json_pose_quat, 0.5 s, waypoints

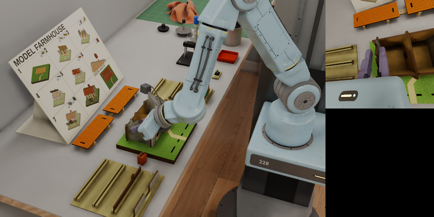R 346 -412 78, 0 -82 -57, -100 0 0, 17. Base. Camera 1222 25 838, -75 -31 -58, -38 93 0
{"arm": {"position": [0.346, -0.412, 0.078], "rotation": [0.328, 0.625, -0.628, 0.326], "gripper": 0.017}, "base": [0.000, 0.000, 0.000]}

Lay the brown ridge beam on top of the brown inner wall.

{"arm": {"position": [0.353, -0.410, 0.119], "rotation": [0.315, 0.648, -0.606, 0.336]}}
